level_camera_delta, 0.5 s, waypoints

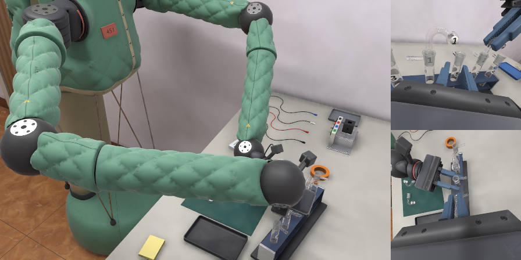R 219 640 590, 31 80 51, 85 1 -52, 8. L 258 709 640, 51 18 -84, -86 1 -51, 28. Camera 804, 0 59 81, 100 1 0

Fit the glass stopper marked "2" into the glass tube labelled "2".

R500508501500500500492 L500500500
